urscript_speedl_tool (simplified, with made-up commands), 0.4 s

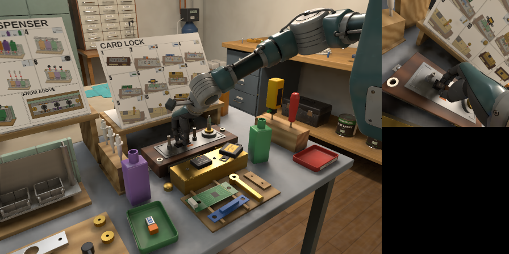R -35 420 776, 0 100 -1, -56 1 83, 17, tips 15 31 126, 24 62 127, 6 63 126, -10 40 66, -21 39 59. Camera 1288, -1 44 90, 100 1 0

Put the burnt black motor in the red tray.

speedl(in_tool([0.000, 0.000, -0.016, 0.00, 0.00, 0.00]), a=5)
rq_move(252)
set_thumb([0.005, 0.036, -0.012])
set_index([-0.002, -0.020, -0.007])
set_middle([0.000, -0.008, -0.007])
set_ring([0.000, 0.000, -0.007])
set_little([0.000, 0.000, -0.008])
